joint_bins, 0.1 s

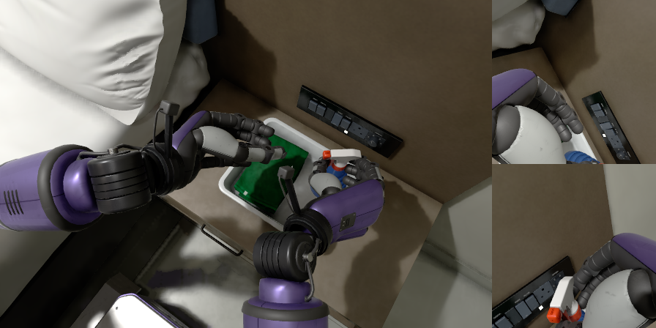R joints 20 8 -32 96 -29 -61 115, 879 -148 191, 64 42 -64, 55 -84 -1, 37, tips 26 51 217, 36 115 218, 7 114 219, -21 112 213, -48 115 191. L joints 29 17 -49 111 -4 -72 149, 787 -2 293, 57 -74 -36, -49 -66 57, 53, tips 26 -42 218, 36 -121 220, 7 -121 219, -21 -123 213, -49 -125 191. Torso joints 351. Camera 475 -160 1014, 31 22 -92, 56 -83 0

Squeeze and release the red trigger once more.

129 130 125 128 129 126 131 58 129 127 128 128 130 128 128 130 128 128 130 128 128 130 128 128 128 128 128 128 128 128 81 128 128 128 128 128 128 128 128 128 128 128 128 128 128 128 129
